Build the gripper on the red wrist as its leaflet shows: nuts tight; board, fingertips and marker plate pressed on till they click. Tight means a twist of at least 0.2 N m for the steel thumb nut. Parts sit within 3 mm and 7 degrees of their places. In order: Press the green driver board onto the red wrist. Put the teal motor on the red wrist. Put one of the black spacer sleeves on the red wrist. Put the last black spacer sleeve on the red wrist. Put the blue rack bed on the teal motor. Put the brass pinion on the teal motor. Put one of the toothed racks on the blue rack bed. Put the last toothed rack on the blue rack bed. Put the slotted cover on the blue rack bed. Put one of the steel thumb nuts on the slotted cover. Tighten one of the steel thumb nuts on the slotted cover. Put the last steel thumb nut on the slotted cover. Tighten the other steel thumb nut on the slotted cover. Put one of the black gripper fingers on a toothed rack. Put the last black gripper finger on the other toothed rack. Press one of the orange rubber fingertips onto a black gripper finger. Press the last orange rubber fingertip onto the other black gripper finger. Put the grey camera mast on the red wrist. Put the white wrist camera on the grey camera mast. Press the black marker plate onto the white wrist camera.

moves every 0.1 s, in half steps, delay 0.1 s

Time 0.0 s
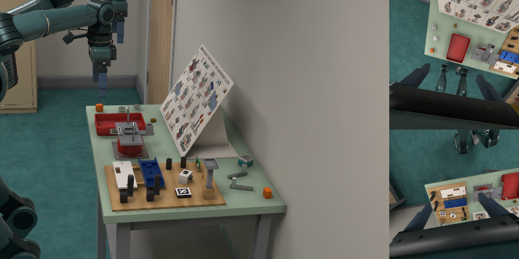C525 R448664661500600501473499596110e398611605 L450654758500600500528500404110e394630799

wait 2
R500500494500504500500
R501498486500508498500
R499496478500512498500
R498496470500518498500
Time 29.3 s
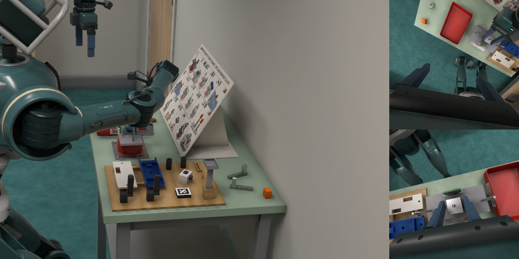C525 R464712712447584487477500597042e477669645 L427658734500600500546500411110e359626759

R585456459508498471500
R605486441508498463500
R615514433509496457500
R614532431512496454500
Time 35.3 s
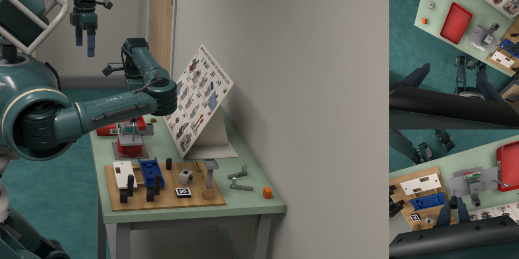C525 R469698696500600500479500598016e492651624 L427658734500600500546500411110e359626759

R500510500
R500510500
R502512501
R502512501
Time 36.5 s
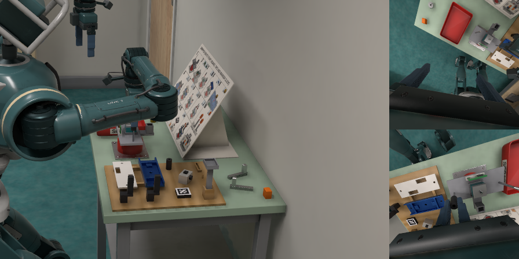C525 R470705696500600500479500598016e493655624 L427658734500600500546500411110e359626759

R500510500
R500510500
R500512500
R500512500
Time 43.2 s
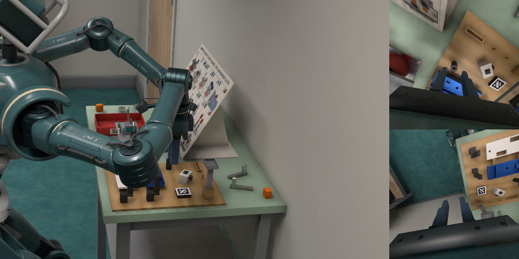C525 R503690610500600499479501598026e484656540 L500721680500600500551500414034e440640718

L505536505
L503540503
L502532501
L500518500501500498500
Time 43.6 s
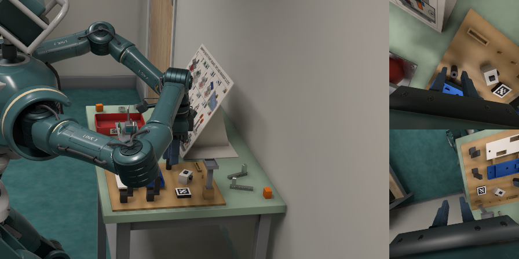C525 R503690610500600499479501598026e484656540 L501728681500600500551500414034e442643718

hold
hold
hold
L502500501500500500466
hold
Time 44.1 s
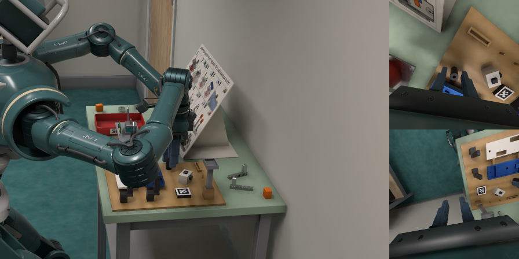C525 R503690610500600499479501598026e484656540 L501729681501600501551500414034e442644718

hold
hold
hold
hold
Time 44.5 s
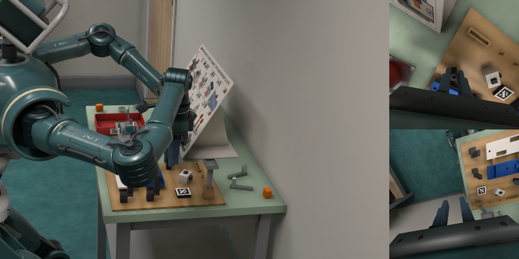C525 R503690610500600499479501598026e484656540 L501729681501600501551500414016e442644718

L498498499
L500484500
L499466504
L487446517
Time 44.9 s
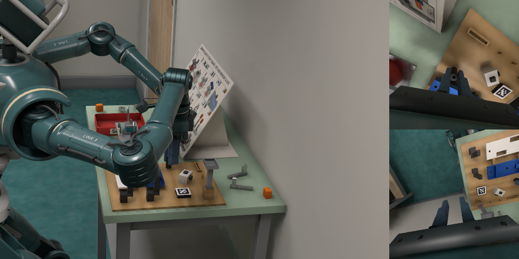C525 R503690610500600499479501598026e484656540 L501727681501600501551500414016e442643718

L472432536500502500500
L456424557e448440555
L444422570499504502500e436440564
L438424577e426448567
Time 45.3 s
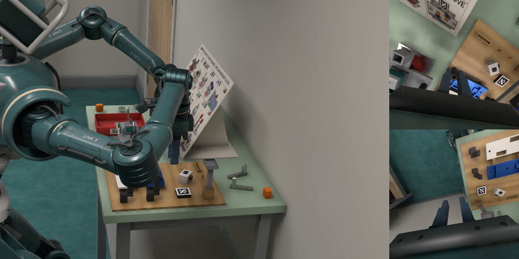C525 R503690610500600499479501598026e484656540 L494712691502600501550500414016e434633726

L437430581499504502500e421458564
L437434583499504502500e418466561
L434436584499504502500e414474558
L432440585e410482553
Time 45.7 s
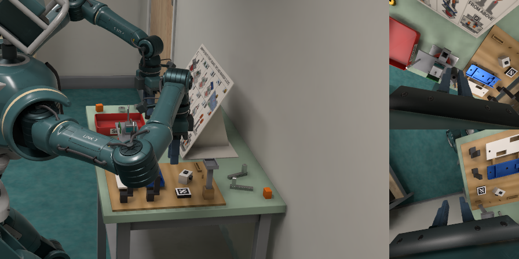C525 R503690610500600499479501598026e484656540 L480696708501600500548499412016e417624741

L432450585501502502500e411492549
L440478577e425504542
L452508564499502502500e444512533
L471528538
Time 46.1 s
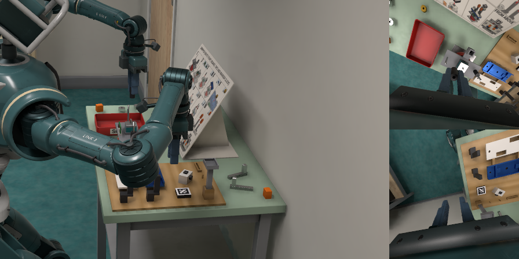C525 R503690610500600499479501598026e484656540 L467689726501600500547500412016e398622752

L491534512
L500524500
hold
hold
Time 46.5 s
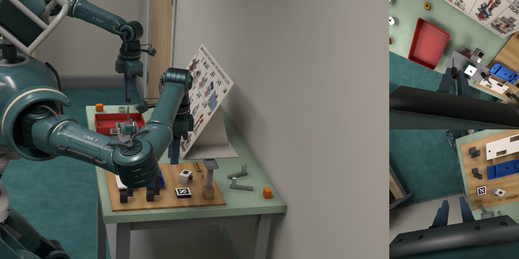C525 R503690610500600499479501598026e484656540 L464694729500600500546500411016e394624755

L500500500
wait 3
L499502502
L501506502502500501500
L501510504
L501512502
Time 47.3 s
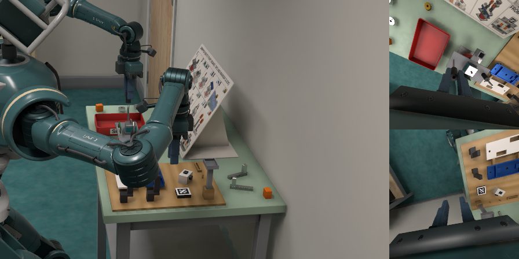C525 R503690610500600499479501598026e484656540 L464695729500600501546501411016e395625755

L501512502
L499512502
L500510500
L500510500
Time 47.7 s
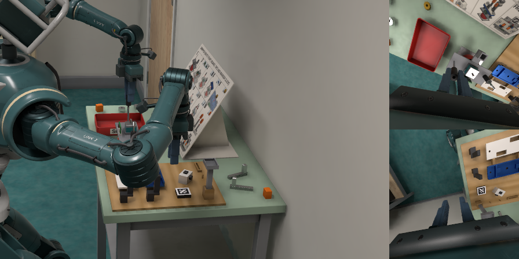C525 R503690610500600499479501598026e484656540 L464698730500600501546501411016e395626755

L500510500
L500512500
L500512500
L500512500
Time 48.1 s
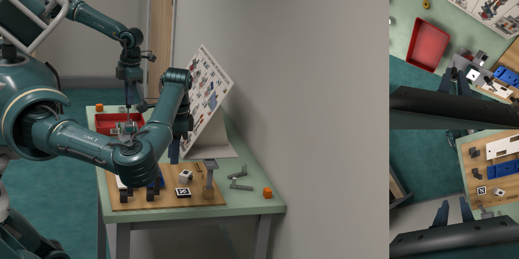C525 R503690610500600499479501598026e484656540 L465700730500600501546501411016e396627756

L500510500
L500510500
L500510500e500512506
L499510502e500518508
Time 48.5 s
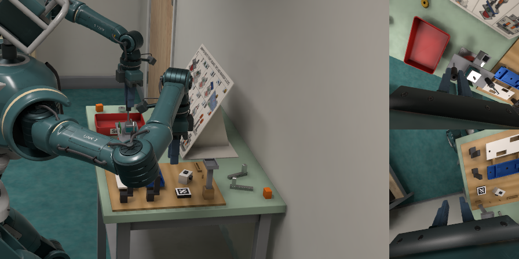C525 R503690610500600499479501598026e484656540 L465702730500600501546501411016e396628756

L499512502e500516506
L500512500e501510504
L502512501
L502512501
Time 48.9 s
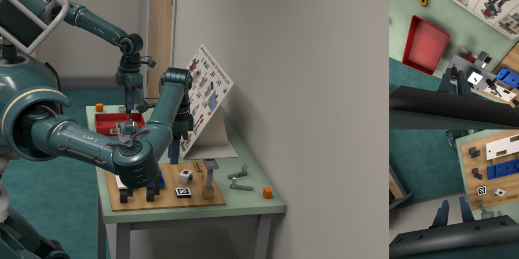C525 R503690610500600499479501598026e484656540 L464705730500600501546501411016e397631757

L499510502
L499510502
L499512502
L501512502
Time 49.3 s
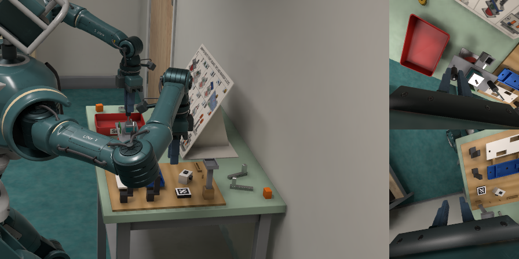C525 R503690610500600499479501598026e484656540 L464707730500600501546501411016e397632758

L502512501
L501512502
L499512502
L499512502
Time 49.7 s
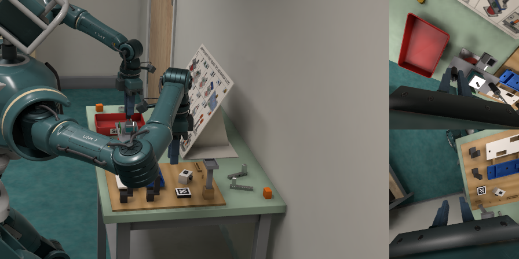C525 R503690610500600499479501598026e484656540 L464710730500600501546501411016e398633758

L499512502
L501512502
L501512502
L501512502
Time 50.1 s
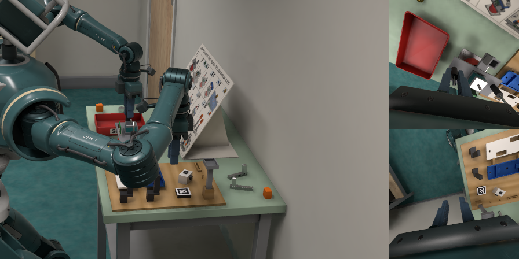C525 R503690610500600499479501598026e484656540 L464712730500600501546501411016e398634758

L501512502
L501512502
L499510502
hold
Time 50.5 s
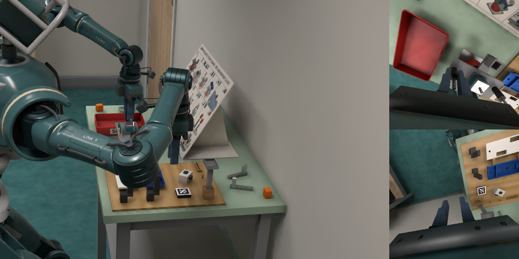C525 R503690610500600499479501598026e484656540 L464714730500600501546501411016e399635758

hold
hold
L500500500
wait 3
L500500500500500500540
L500500500500500500540
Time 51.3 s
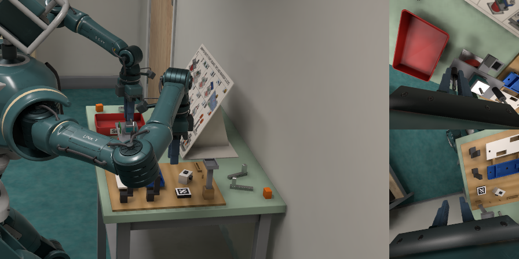C525 R503690610500600499479501598026e484656540 L464714730500600501546501411017e399635758

L500500500500500500540
L500500500500500500540
L500500500500500500532
hold
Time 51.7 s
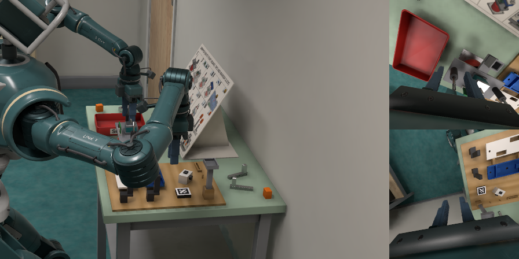C525 R503690610500600499479501598026e484656540 L464714730500600501546501411053e399635758

hold
hold
L500494500
L500474500500498500500
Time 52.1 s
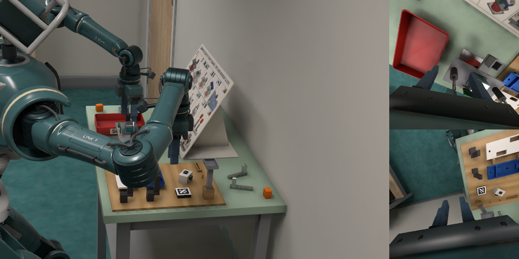C525 R503690610500600499479501598026e484656540 L464714730500600501546501411072e399635758

L503452495500488500500
L511432474500464500500
L521428445502440501500e523450467
L530444417502420501500e547446448
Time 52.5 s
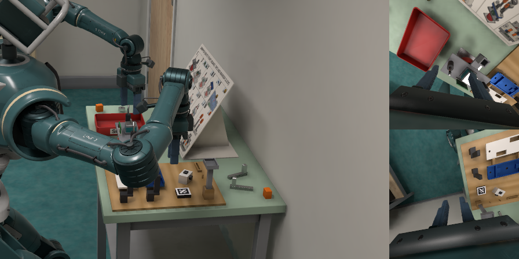C525 R503690610500600499479501598026e484656540 L466703726500600501562500422072e398631757

L538470396499404502500e565452434
L542494389499398502500e573462426
L542512387500400500500e575470419
L542526387500412500500e574484414
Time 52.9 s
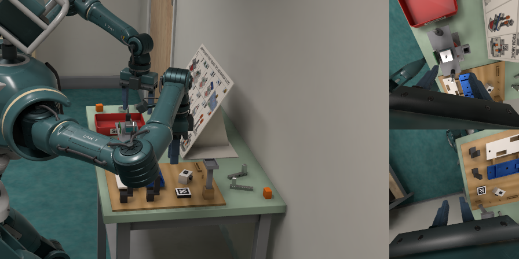C525 R503690610500600499479501598026e484656540 L475697703499600501598501482072e411620743

L541536391500432500500e573498414
L541548393498462499500e572516418
L539558399
L534568412
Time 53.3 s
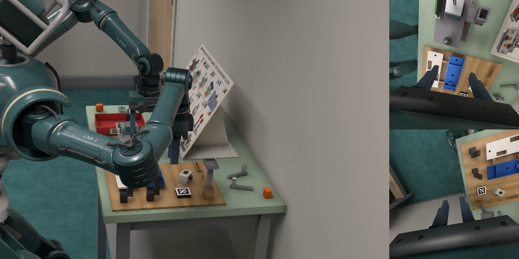C525 R503690610500600499479501598026e484656540 L483706679499600501597500523072e428619724

L527570431
L516562463
L507544487
L501522498
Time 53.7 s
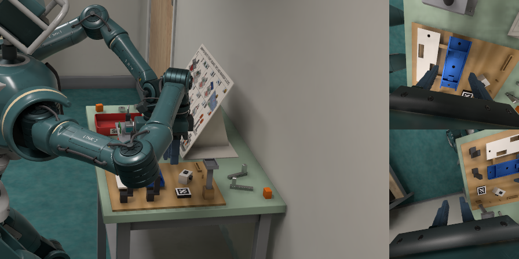C525 R503690610500600499479501598026e484656540 L488720667500600500597500522072e438629712

L500508500
hold
hold
hold
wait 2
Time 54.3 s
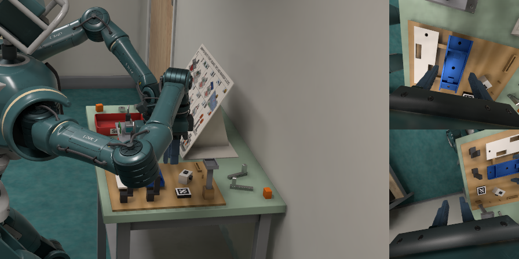C525 R503690610500600499479501598026e484656540 L488722666500600500598500522072e439630712

L499518498502500499500
L499536496
L499540496501500498500
L501534498e509526506
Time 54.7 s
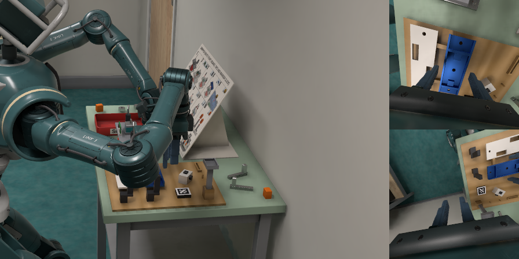C525 R503690610500600499479501598026e484656540 L488727666501600501598499522072e440632711

L500520500e505522512
hold
hold
hold
Le502512509
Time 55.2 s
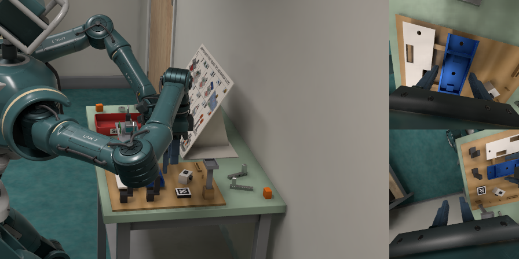C525 R503690610500600499479501598026e484656540 L488730666502600501598498522072e442636712

Le503536528
Le502554540
L502500501e499562541
L502500501e499566535
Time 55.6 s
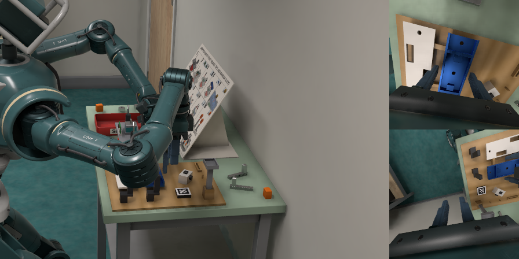C525 R503690610500600499479501598026e484656540 L488730666501600501598499522072e442643717

L502500501501502498500e499568529
L501500502e498572522
Le494576515
Le496560509
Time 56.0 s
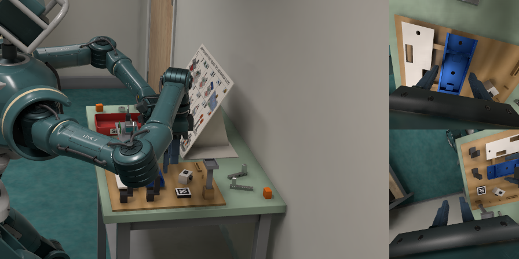C525 R503690610500600499479501598026e484656540 L488730666502600501598498521072e442658723

L500500500
hold
hold
hold
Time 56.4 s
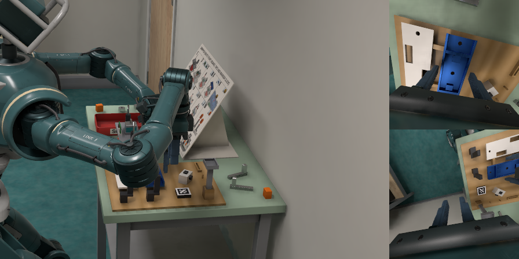C525 R503690610500600499479501598026e484656540 L488730666502600501598498521072e441665725

L500500500502498501460
L500500500502498501460
L500500500500500500460
L500500500500502500460
L500500500500500500490
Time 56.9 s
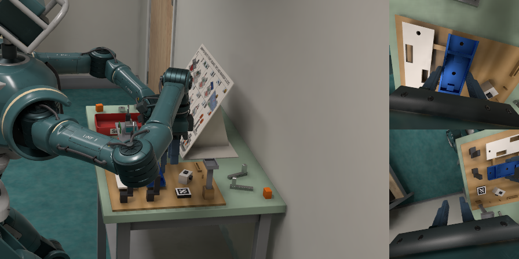C525 R503690610500600499479501598026e484656540 L488730666501600501598498522056e441665724

L500500500500500500490
L500494500500498500490
L501482502500494500500
L499464504502480501500
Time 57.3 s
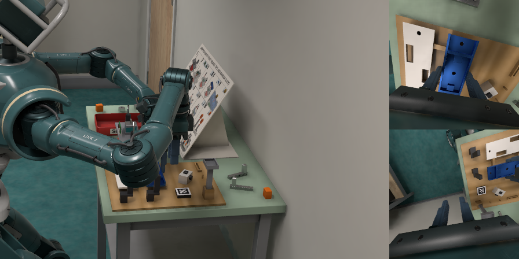C525 R503690610500600499479501598026e484656540 L488729666501600502597498523056e441665724

L496446509503456503500
L490434516507436506500
L485432525506424508500
L479434532506418508500
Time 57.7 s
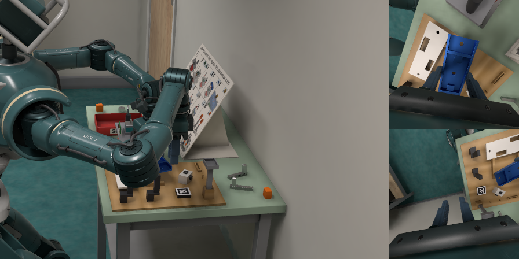C525 R503690610500600499479501598026e484656540 L487717668498600505582499557056e441659725

L478438538504414507500
L478442538502414507500
L479448540499416504500
L478450544499416502500
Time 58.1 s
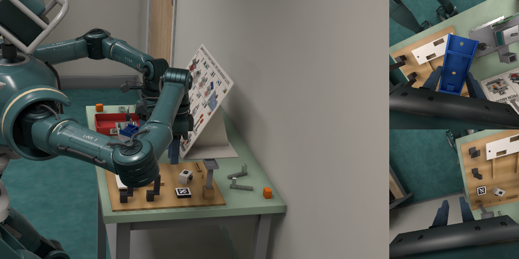C525 R503690610500600499479501598026e484656540 L482704676491600502531501595056e437652731

L479454548498414499500
L478456552499414496500
L477458556501414496500
L476462558503414497500
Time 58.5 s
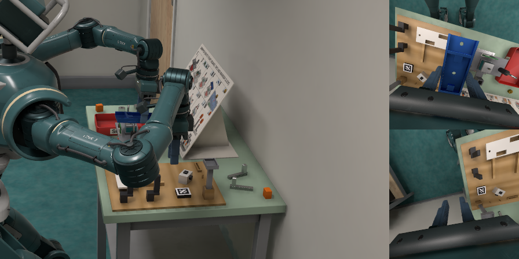C525 R503690610500600499479501598026e484656540 L477694688494600495467502594056e428647742

L476468560505414497500
L478476560505416495500
L478484558507416496500
L479494555508414500500
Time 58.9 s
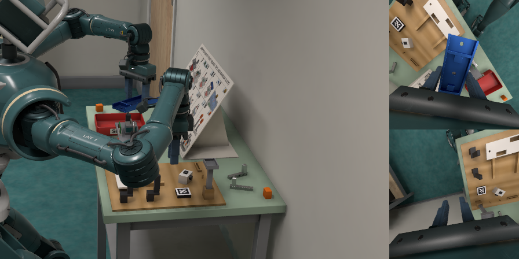C525 R503690610500600499479501598026e484656540 L472688701501600496416503555056e416642751

L481504547508416502500e470484513
L485516540507418504500e474490512
L489530526501430502500e483502510
L494540515498446501500
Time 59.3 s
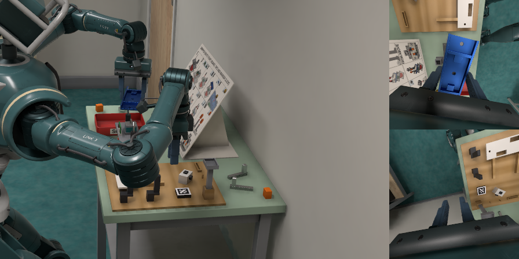C525 R503690610500600499479501598026e484656540 L468690711500600502400500496056e408639755

L496542507498472499500
L499532502
L500516500
hold
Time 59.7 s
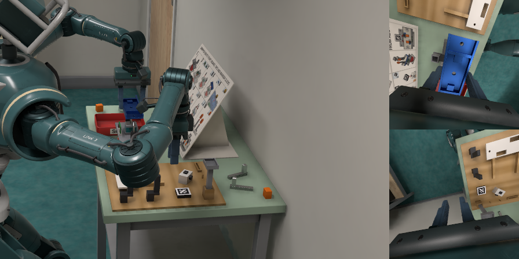C525 R503690610500600499479501598026e484656540 L468698712500600501403500477056e407642757

hold
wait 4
L500500500
L501506498498500499500
L499510498
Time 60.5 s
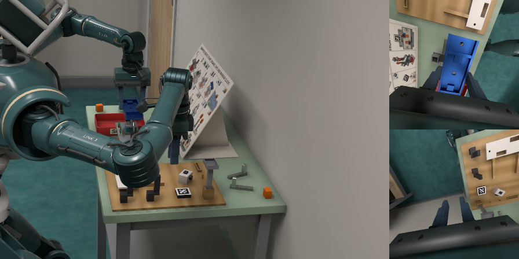C525 R503690610500600499479501598026e484656540 L468698712500600501403500478056e407642757

L498510499
L500510500
L500510500
L500510500
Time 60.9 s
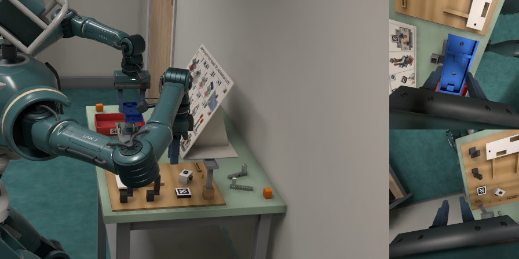C525 R503690610500600499479501598026e484656540 L468701712500600500403500478056e407644757

L500510500
L500508500
L500508500
L500510500
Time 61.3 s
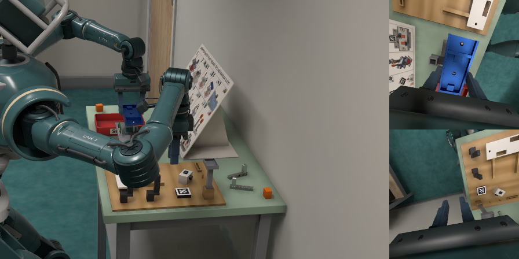C525 R503690610500600499479501598026e484656540 L468703712500600500402500478056e407645758

L500510500
L500510500
L500510500
L500510500
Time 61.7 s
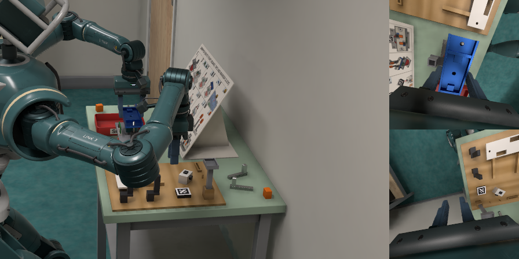C525 R503690610500600499479501598026e484656540 L468705712500600500402500478056e407646758

L501510498
L501510498
L500508500
L500508500
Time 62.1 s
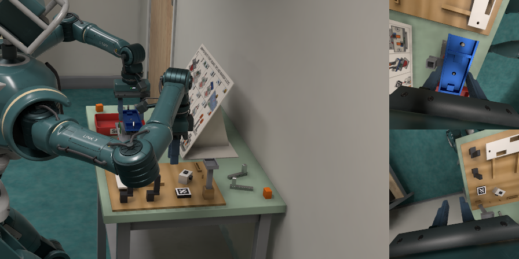C525 R503690610500600499479501598026e484656540 L468708712500600500402500478056e407647758

L500510500
L500508500
hold
hold
